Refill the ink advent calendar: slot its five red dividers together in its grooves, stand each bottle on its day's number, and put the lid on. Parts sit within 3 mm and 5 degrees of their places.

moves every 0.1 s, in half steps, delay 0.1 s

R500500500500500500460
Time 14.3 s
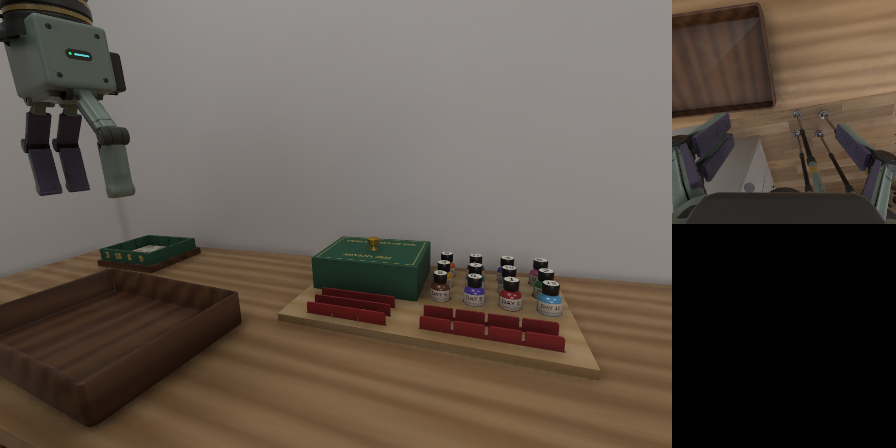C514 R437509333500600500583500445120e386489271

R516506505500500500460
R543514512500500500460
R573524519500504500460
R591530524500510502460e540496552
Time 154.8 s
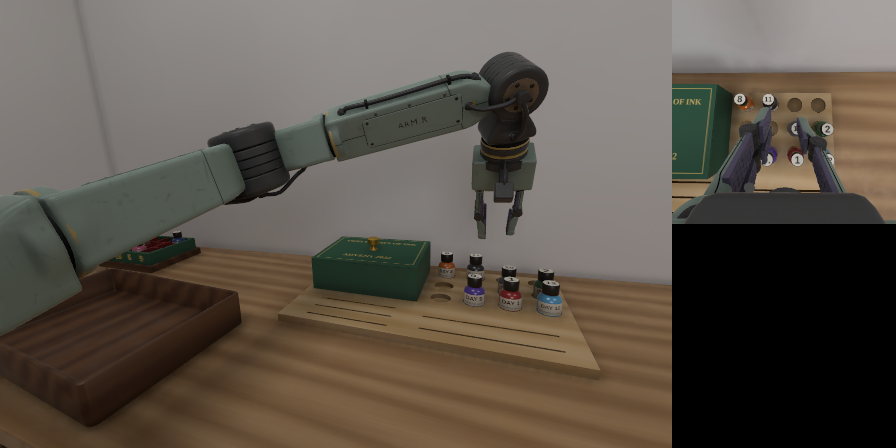C514 R574539390519587545592500460032e474504367

R578526462e570510449
R555530473
R529526487
R512518497
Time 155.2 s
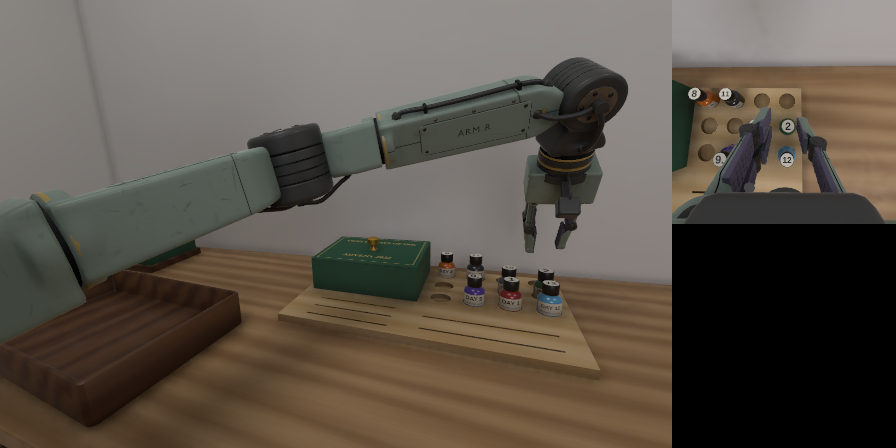C514 R586544384519587546592501460032e485506359

hold
hold
hold
hold
hold
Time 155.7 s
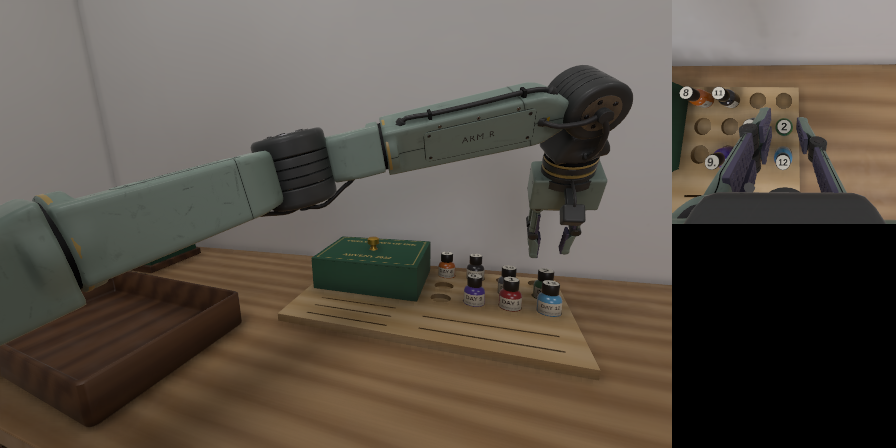C514 R586545384520587546592500460032e485507359

hold
R498500502
hold
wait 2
R502524500
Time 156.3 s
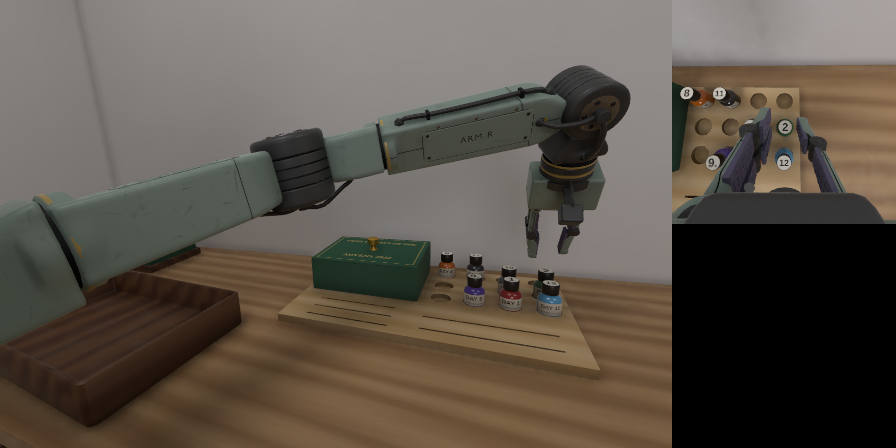C514 R586545384520587546592500460032e485507359

R502546500
R500556500
R500546500
R500532498
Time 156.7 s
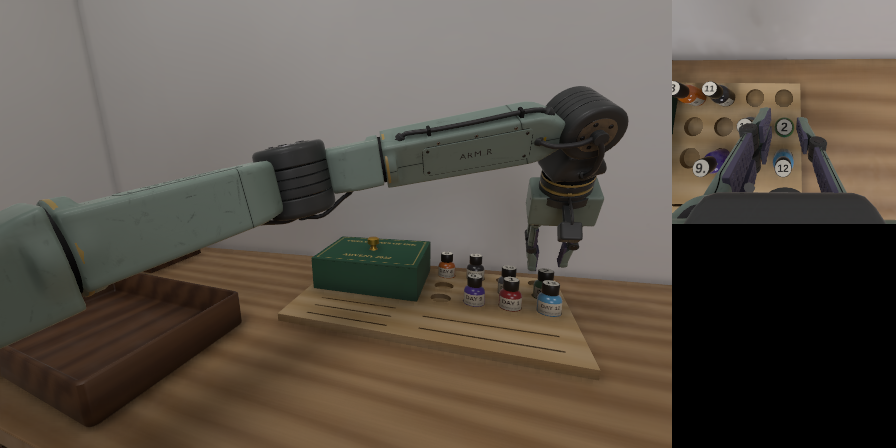C514 R586554384520587546592500460032e484512361

R500518498
hold
R500502502
R500500500500500500480
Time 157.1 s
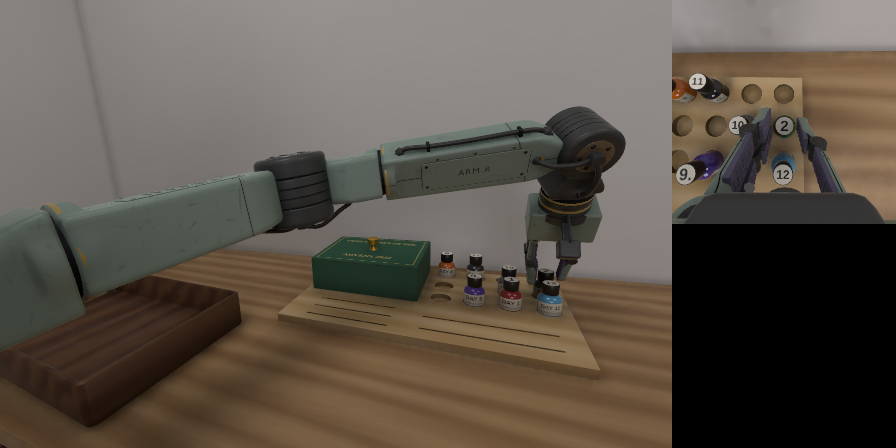C514 R586557384520587546592500460032e484513361

R500500500
hold
hold
hold
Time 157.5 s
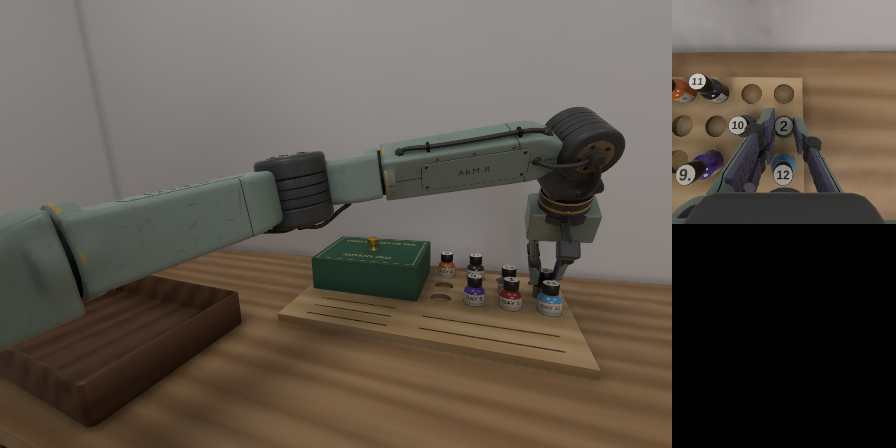C514 R586557384520587546592500460023e484514361

hold
hold
hold
R500480500
R500456500e502472494
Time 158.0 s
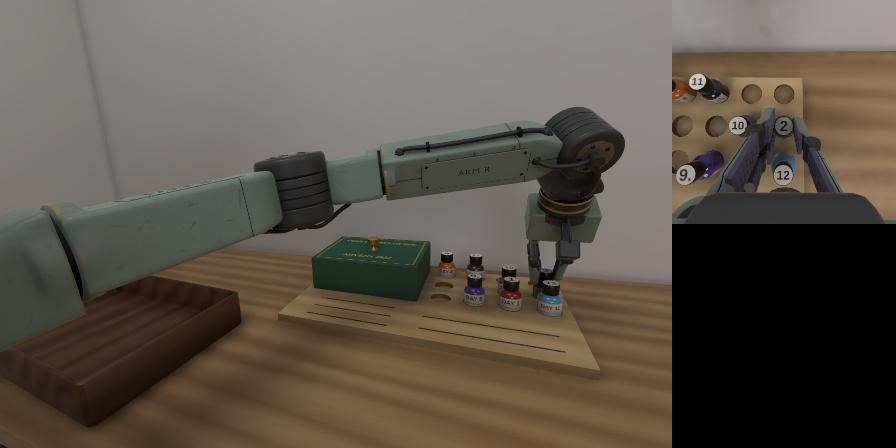C514 R586557384520587546592500460022e484513361

R496424502e496456494
R490404504e494452494
R475398511e486450501
R461408518e467456512
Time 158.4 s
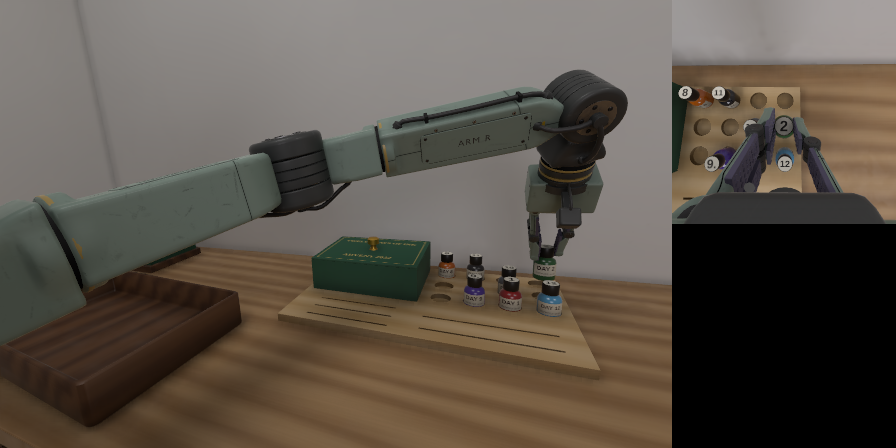C514 R585541385520587546591500460022e483504360

R434434533e442466535
R414464542e419484552
R402488549e405498560
R400498549e405502554
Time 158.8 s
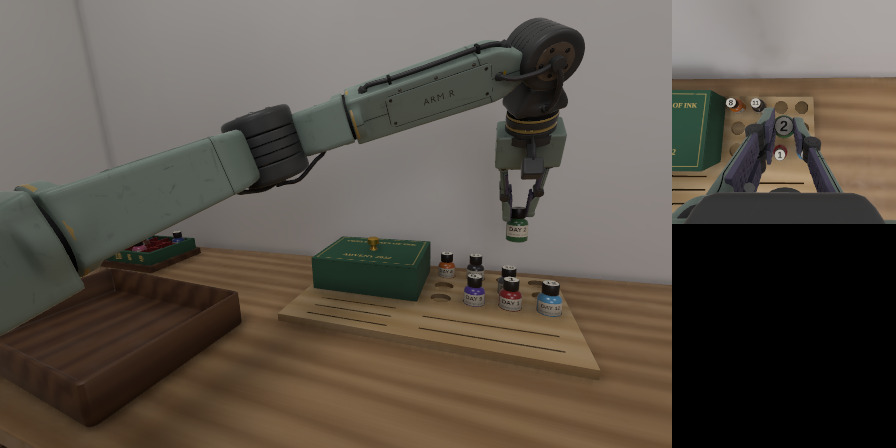C514 R571529392521586546591500460022e468499370

R397502551e402504547
R395502551e400506541
R395502551e398510535
R400502549e401512527
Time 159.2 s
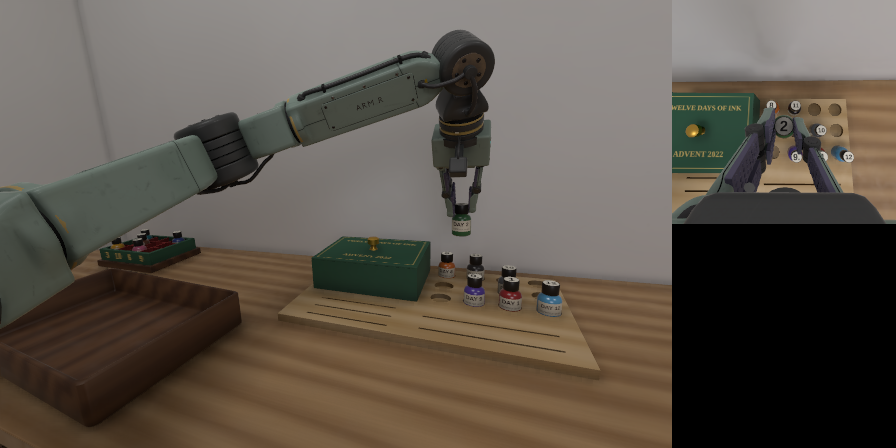C514 R550528402521586546591500460022e448500378

R398504549e403512521
R400502549e405512516
R398502549e405510510
R400500549e408510504
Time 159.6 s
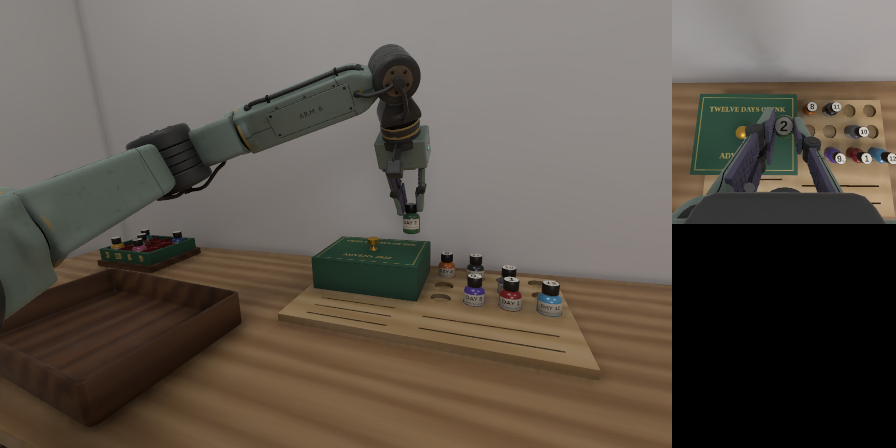C514 R529529412520586546591500460022e427503382

R400500549e408510498
R400500549
R400500549
R400504547e420518488
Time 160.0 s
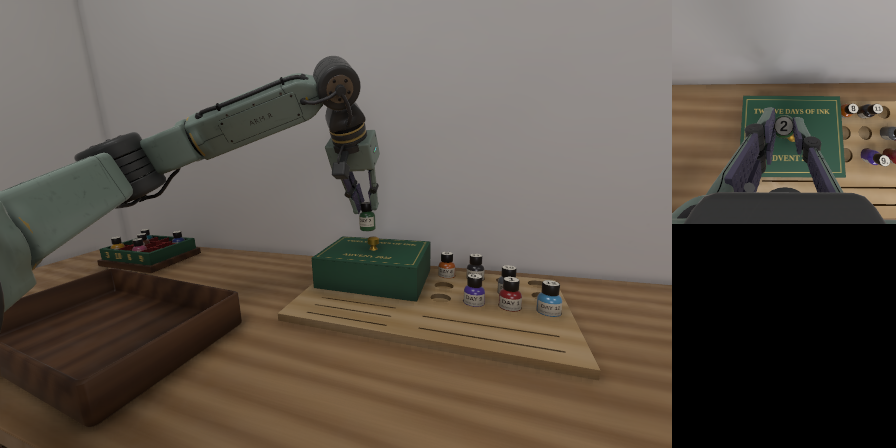C514 R508529422520586546591500460022e409506381

R398508549e421518484
R404512546e425516480
R422522538500498500500
R445528527
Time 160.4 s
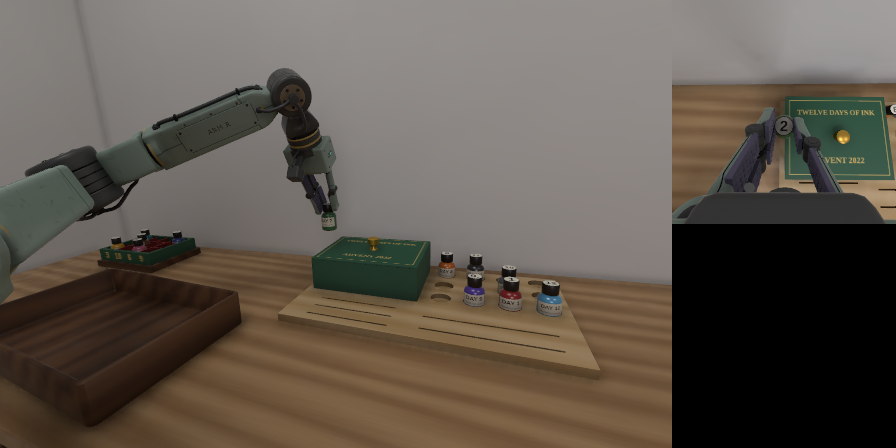C514 R487531432520587546592500460022e393510378

R473522513
hold
hold
hold
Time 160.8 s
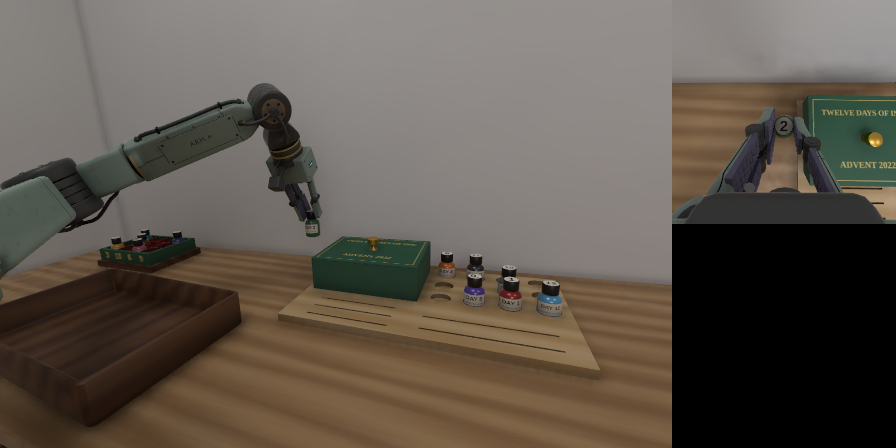C514 R482534435520587546592500460022e391512377

B500501500
B500506500
B500514500
B500523500
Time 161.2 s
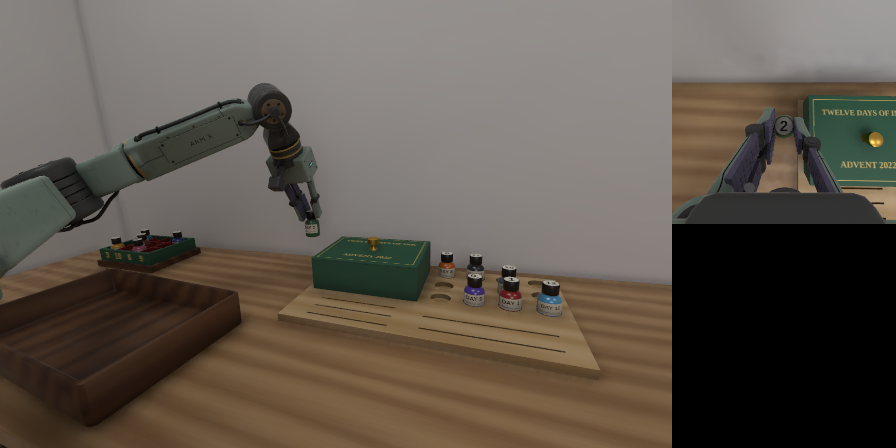C514 R481534435520587546592500460022e389512378

B500530500
B500535500
B500536500
B500533500
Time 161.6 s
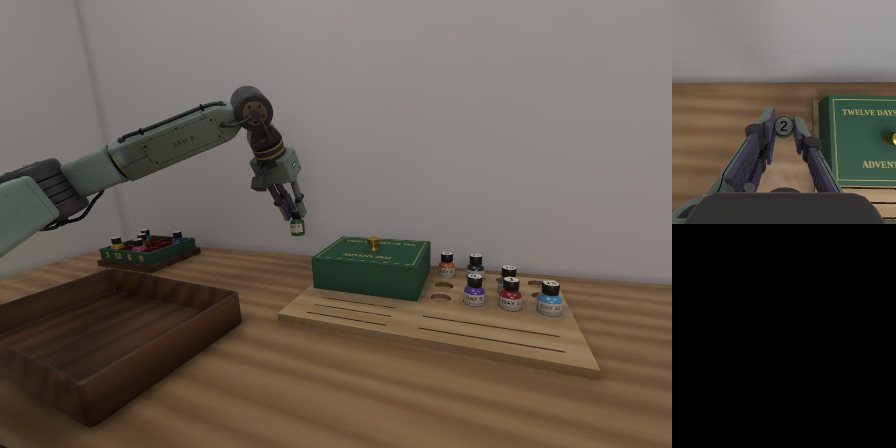C514 R470534440520587546592500460022e376512383

B500529499
B500521499
B500510500
hold
